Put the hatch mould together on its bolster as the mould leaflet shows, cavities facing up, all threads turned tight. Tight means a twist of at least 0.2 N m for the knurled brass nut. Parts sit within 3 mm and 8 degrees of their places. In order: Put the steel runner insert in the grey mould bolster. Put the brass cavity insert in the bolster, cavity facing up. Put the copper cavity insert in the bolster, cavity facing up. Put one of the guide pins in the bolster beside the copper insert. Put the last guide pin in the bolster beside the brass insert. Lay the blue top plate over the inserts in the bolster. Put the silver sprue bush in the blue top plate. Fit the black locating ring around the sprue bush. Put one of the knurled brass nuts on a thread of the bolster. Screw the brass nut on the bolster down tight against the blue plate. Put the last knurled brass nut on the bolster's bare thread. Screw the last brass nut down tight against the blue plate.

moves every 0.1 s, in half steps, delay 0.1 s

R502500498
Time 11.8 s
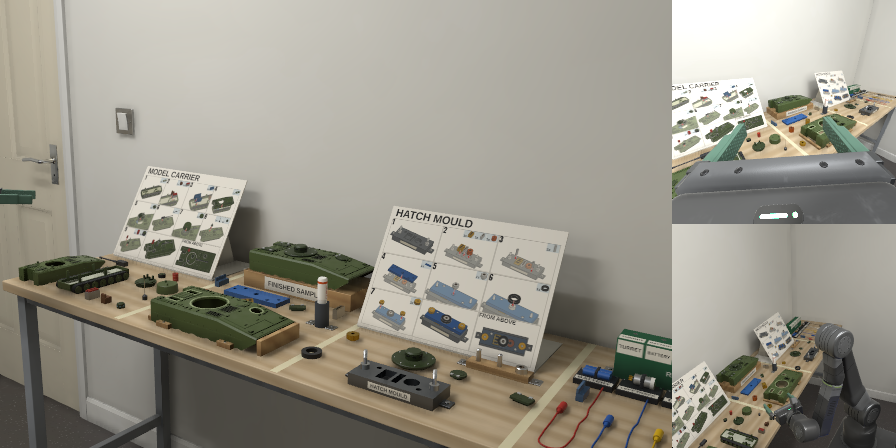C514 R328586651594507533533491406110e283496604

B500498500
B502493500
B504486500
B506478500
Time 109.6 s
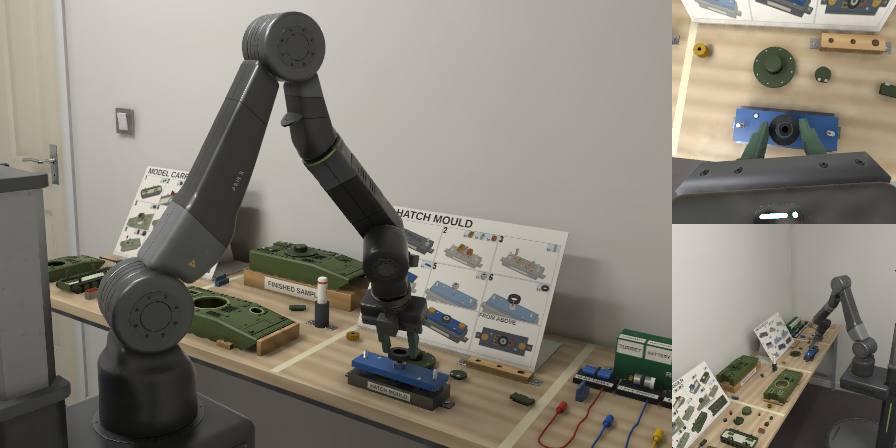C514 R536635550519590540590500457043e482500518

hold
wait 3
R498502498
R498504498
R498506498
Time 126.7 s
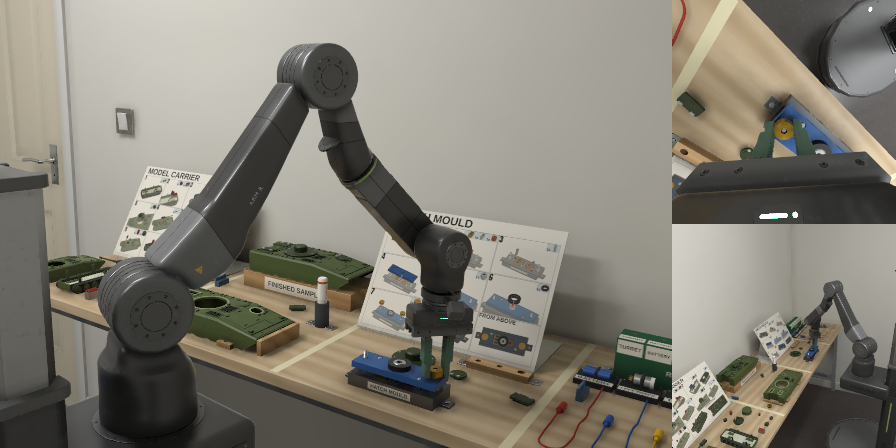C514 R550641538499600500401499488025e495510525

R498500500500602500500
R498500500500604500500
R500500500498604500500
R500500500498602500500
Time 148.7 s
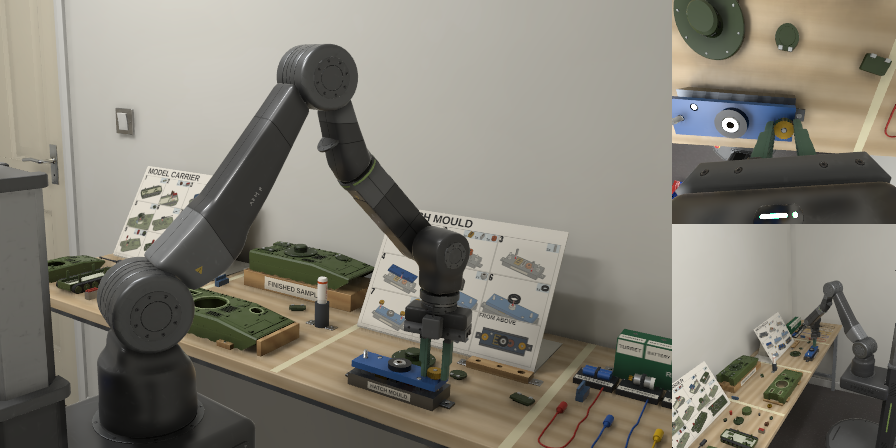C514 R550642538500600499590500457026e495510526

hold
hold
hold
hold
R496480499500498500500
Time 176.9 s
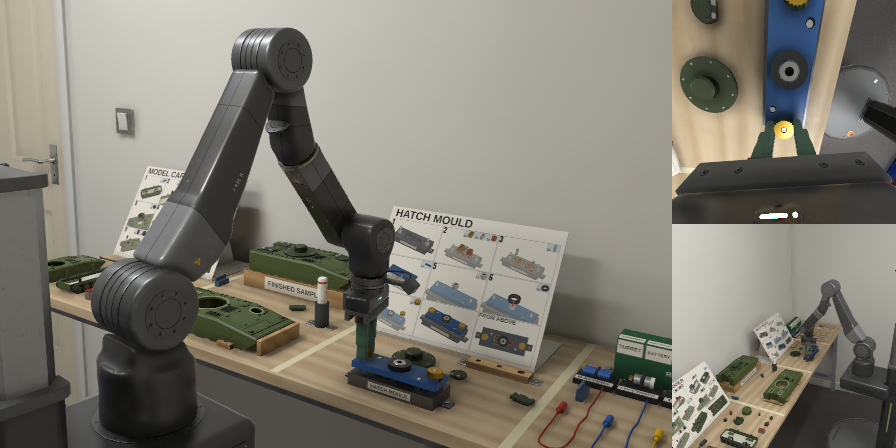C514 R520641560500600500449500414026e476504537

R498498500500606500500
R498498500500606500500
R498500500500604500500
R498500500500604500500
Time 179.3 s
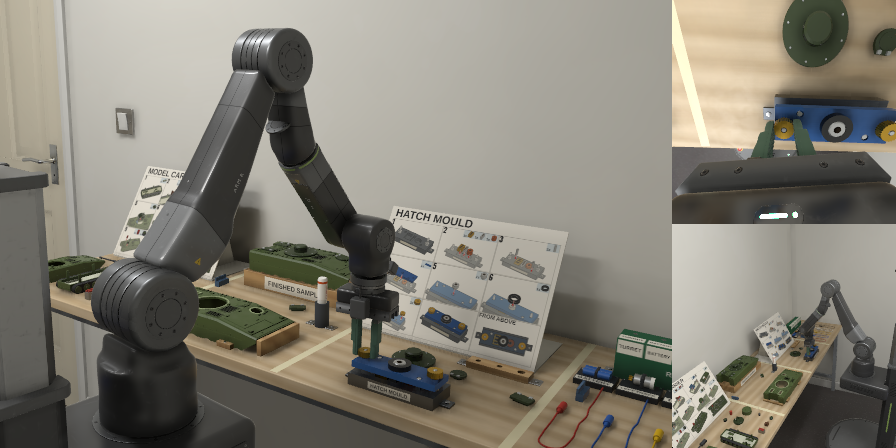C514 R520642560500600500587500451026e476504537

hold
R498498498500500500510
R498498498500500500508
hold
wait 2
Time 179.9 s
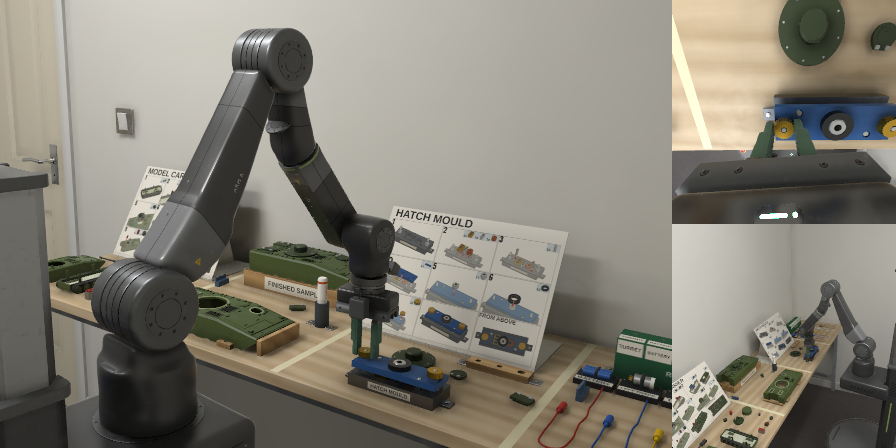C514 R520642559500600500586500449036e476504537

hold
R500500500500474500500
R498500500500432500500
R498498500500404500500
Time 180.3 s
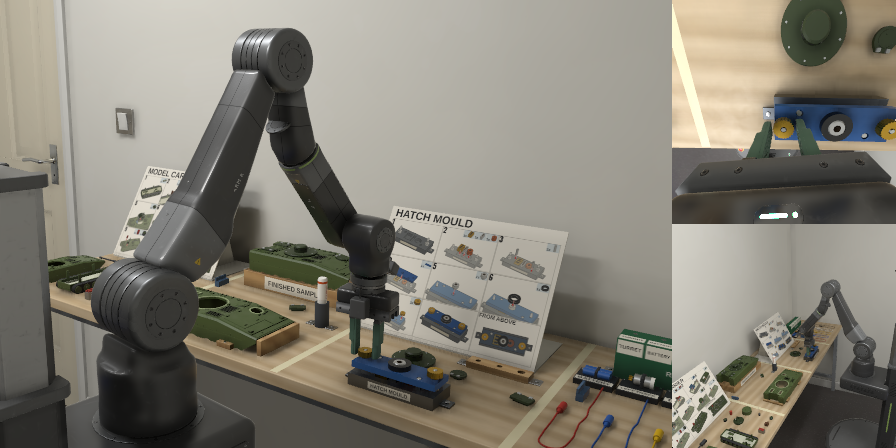C514 R520642559500600500590500456034e476505537

R498498500500396500500
R498498500500396500500
R498500498500396500500
R498500498500396500500
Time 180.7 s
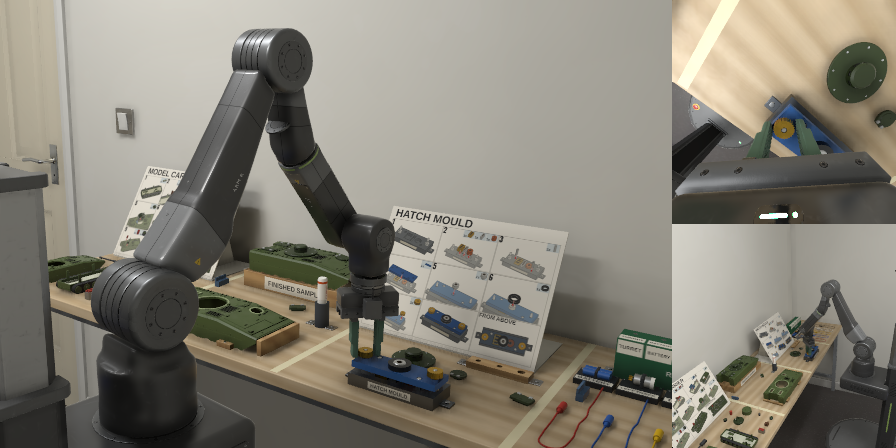C514 R520641560500600499595500531034e476505537

R500498498500394500500
R500498500500394500500
R498498500500396500500
R498498500500396500500
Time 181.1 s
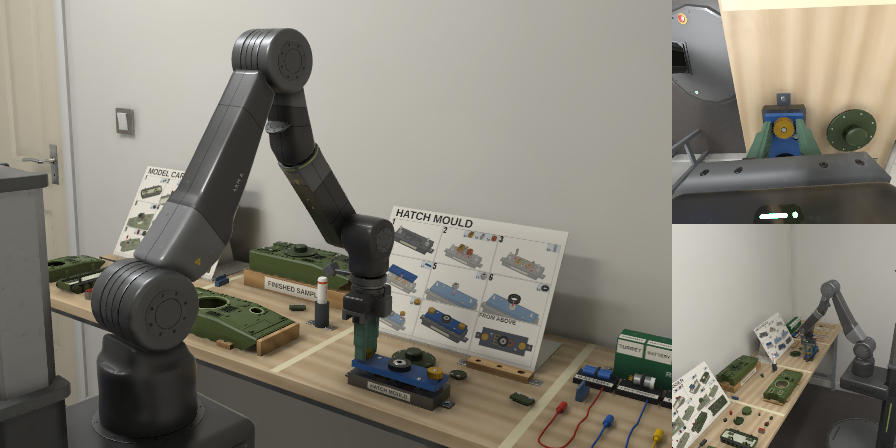C514 R520642560500600499544500590034e476505537

R498498498500396500500
R498498498500394500500
R498498498500394500500
R500500500500396500500
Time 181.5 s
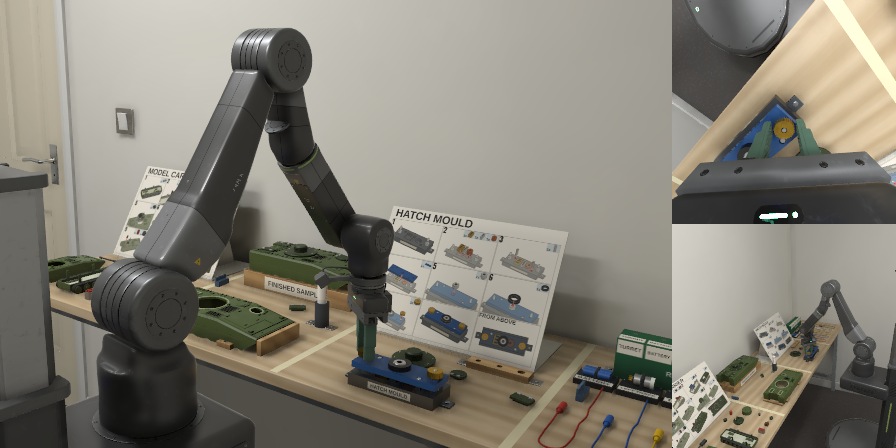C514 R520641559501600500465501594034e476504537

R500500500500396500500
R498498500500396500500
R498498498500396500500
R498498498500394500500
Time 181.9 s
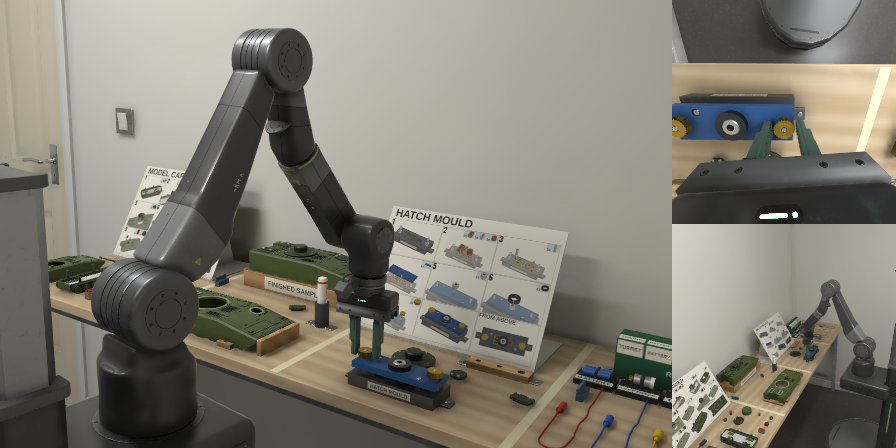C514 R520642560500600500409500540034e476504537

R498498500500394500500
R498498500500396500500
R498500500500396500500
R498500498500394500500
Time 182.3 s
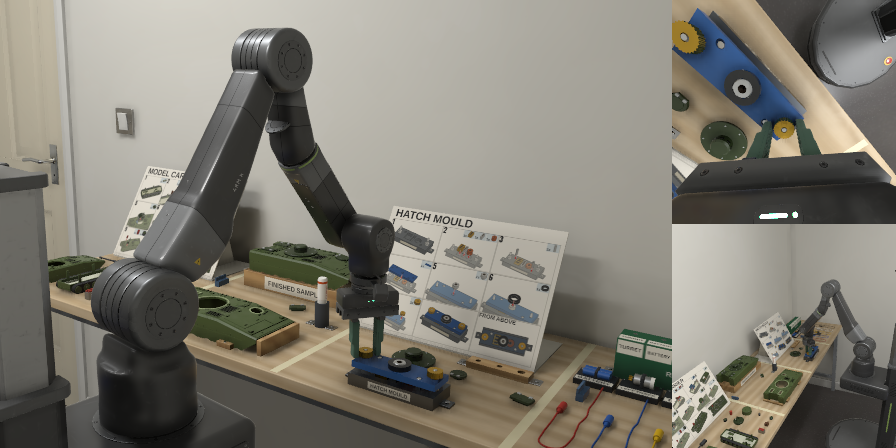C514 R520641560500600500408500462034e476504537

R498498498500394500500
R498498500500396500500
R498498500500396500500
R498500498500420500500
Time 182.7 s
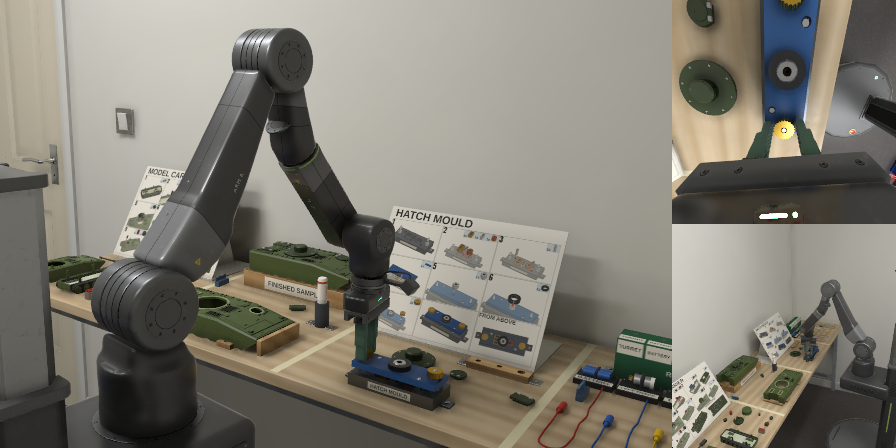C514 R520641560500600500463500407034e476504537

R498500498502462500500
hold
hold
R498498500500500500466
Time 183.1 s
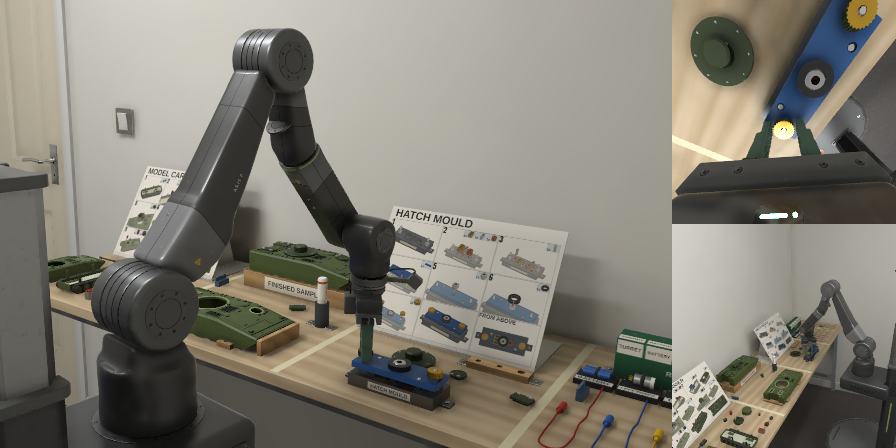C514 R520642560499600501500501400034e477505537

hold
hold
hold
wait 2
R498498498500524500500
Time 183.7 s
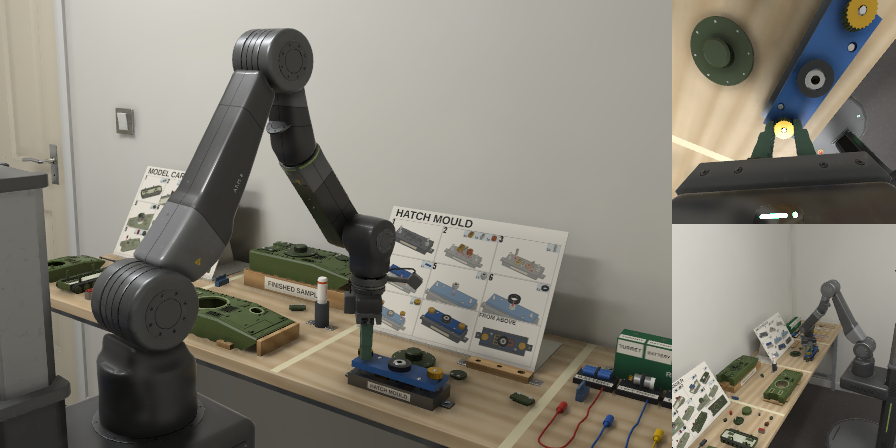C514 R520642560499600500500500400026e477505537

R498498500500568500500
R498498500500598500500
R498498498500604500500
R498498498498606500500
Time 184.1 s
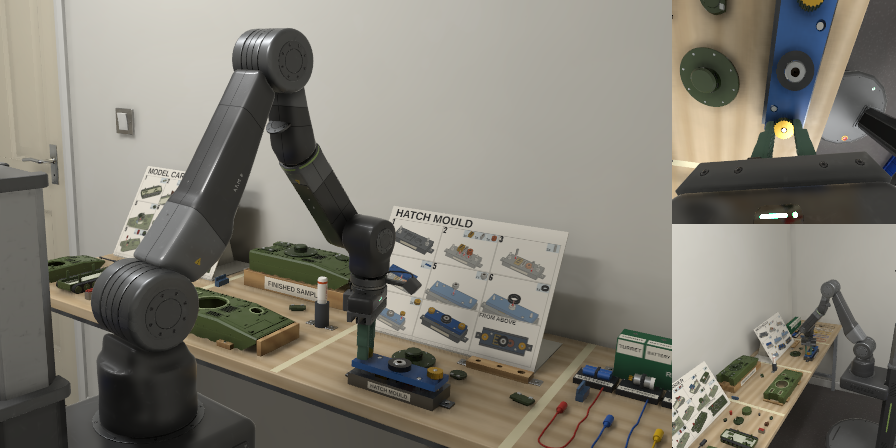C514 R520642560499600501457500410026e477504537

R498498498498606500500
R498498498500606500500
R498498498500606500500
R498498498500606500500
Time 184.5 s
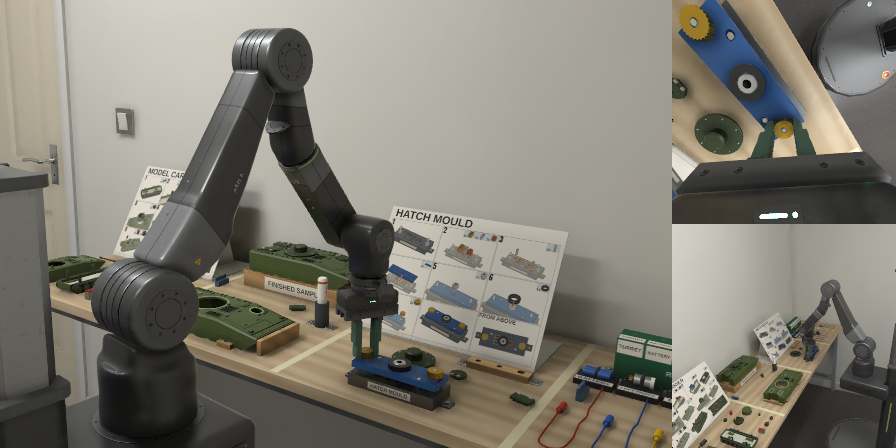C514 R520642560500600500405500469026e476504537

R498498498500608500500
R498498498500608500500
R498498498500606500500
R498498498500606500500
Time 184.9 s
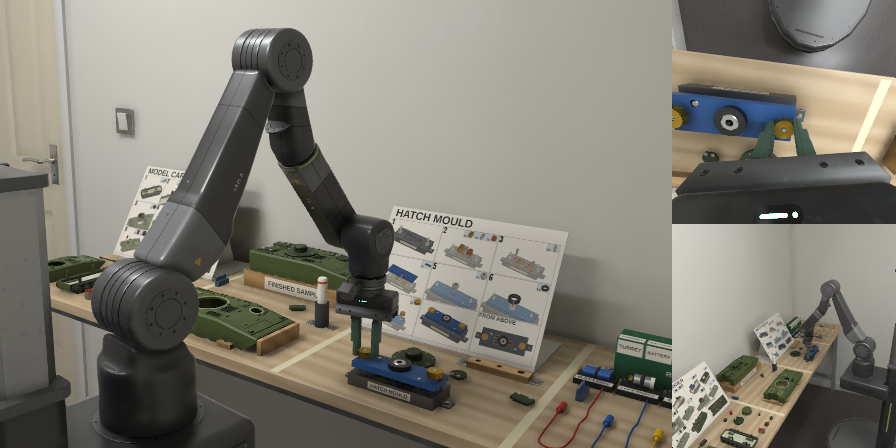C514 R520642560500600500413500549026e476504537

R498498498500606500500
R498498498500606500500
R498498498500606500500
R498498498500606500500
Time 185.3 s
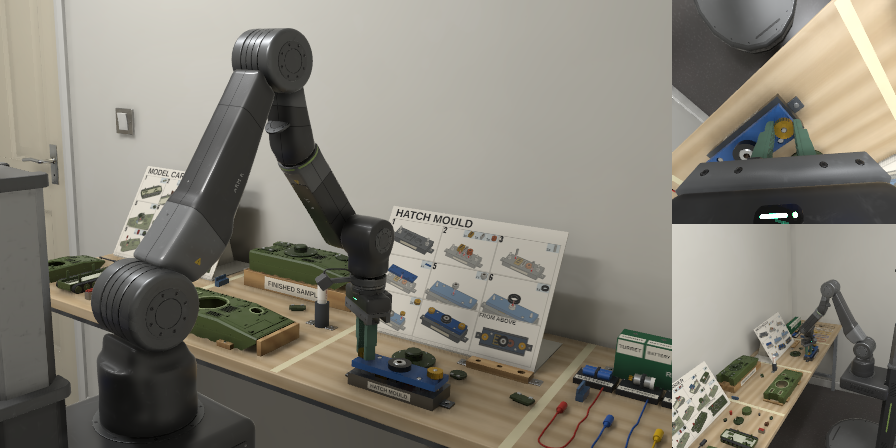C514 R520642560500600500475500597026e476504537

R498498498500606500500
R498498498500606500500
R498498498500606500500
R498498500500608500500
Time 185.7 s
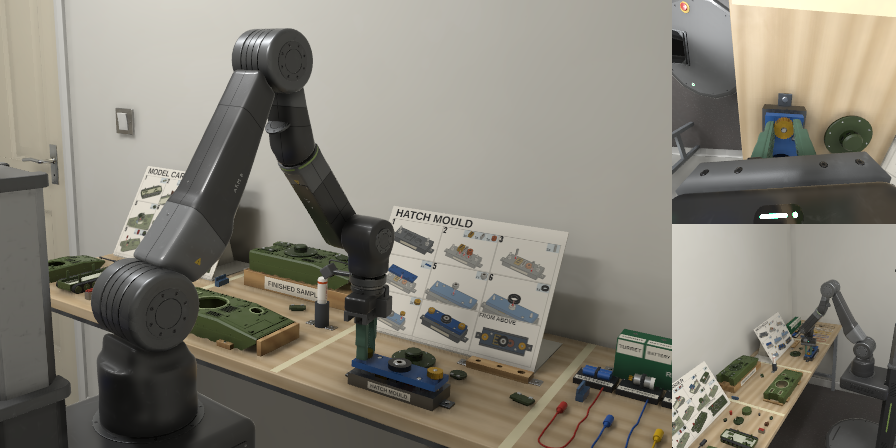C514 R520642560500600500553500585026e476505537

R498498500500608500500
R498498500500606500500
R498498498500608500500
R498498498500584500500
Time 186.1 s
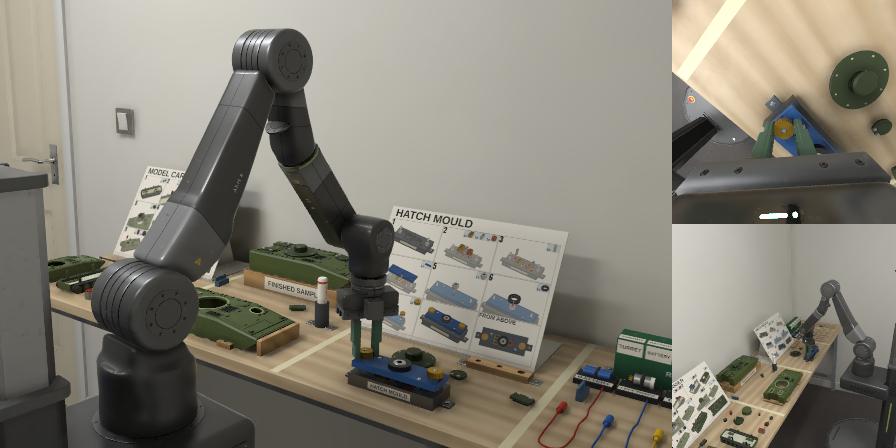C514 R520642560500600500598500520027e476505537

R498498498500540500500
hold
hold
R498498500500502500512
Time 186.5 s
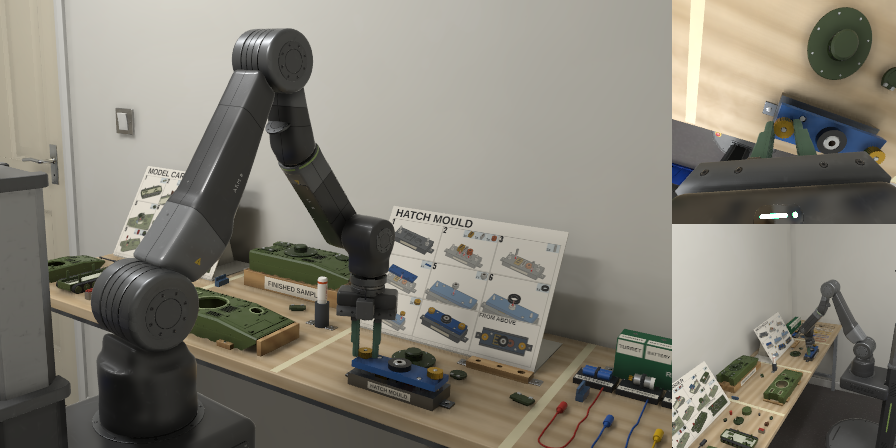C514 R520642559500600500598500482026e476505537

hold
hold
hold
hold
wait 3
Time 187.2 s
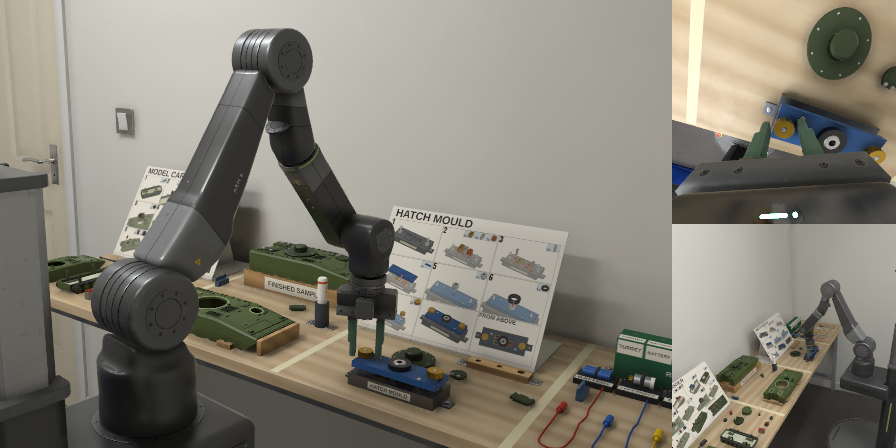C514 R520642560500600500598500482038e476505537

R498478498500500500512
R498450498
R493422494
R486406489
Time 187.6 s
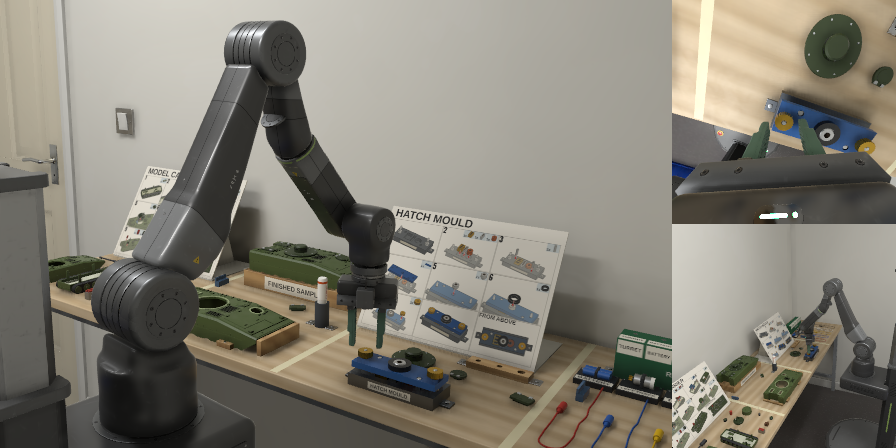C514 R520634559500600500598500482050e474502534

R472404478
R458414467
R453434463
R456454466
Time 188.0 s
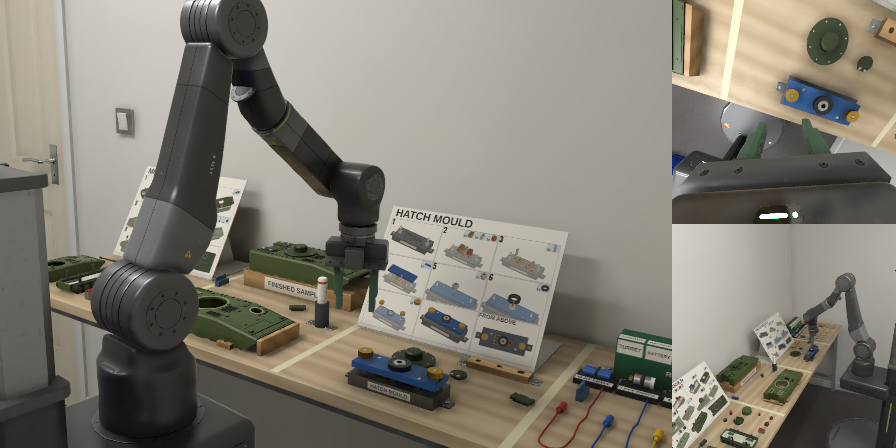C514 R513615554500600500598500482050e460492520

R467474473
R477486481
R488494491
hold
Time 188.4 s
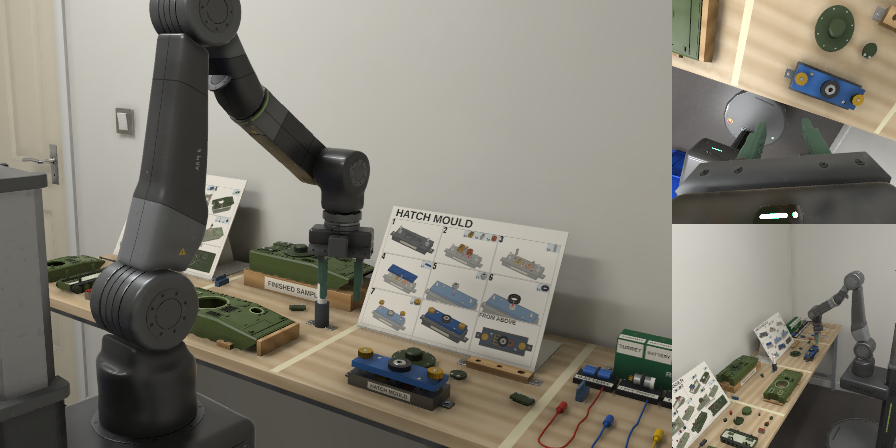C514 R507609549500600500598500482050e451488511

hold
hold
hold
hold
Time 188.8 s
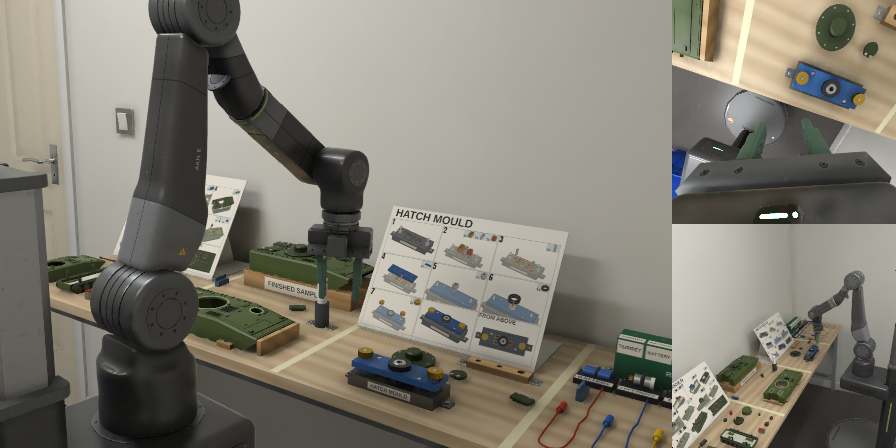C514 R506609549500600499598500482050e451488510

hold
hold
hold
hold
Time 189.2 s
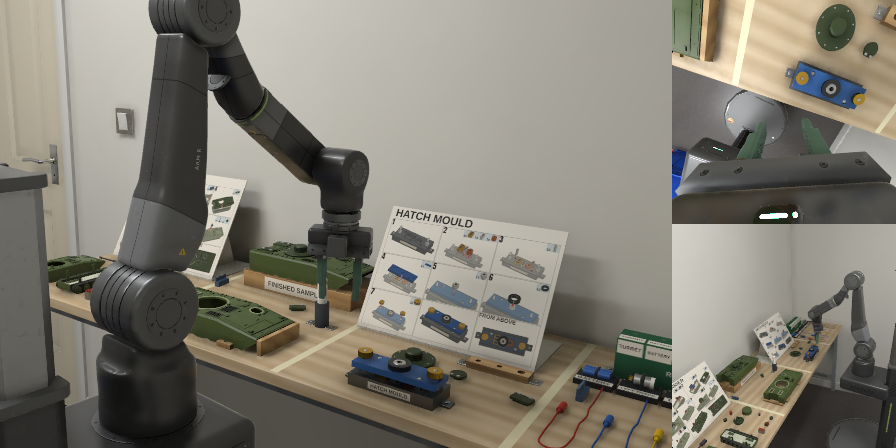C514 R506609549500600499598500482050e451488510

hold
hold
hold
hold
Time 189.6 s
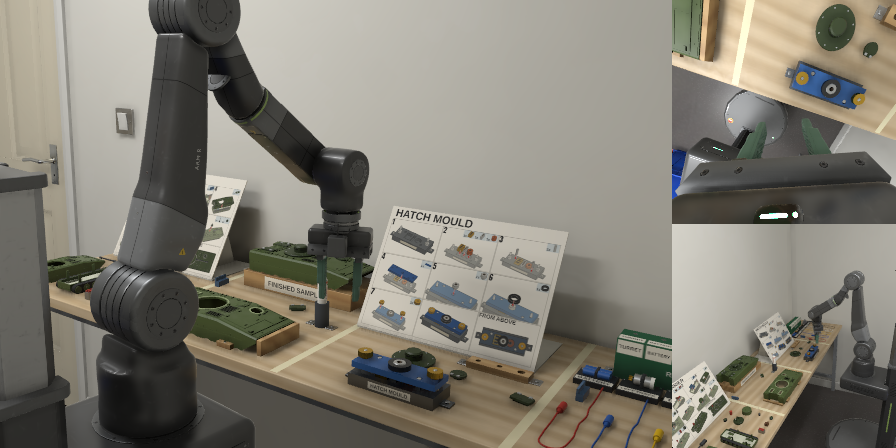C514 R506609549500600499598500482050e451488510

done
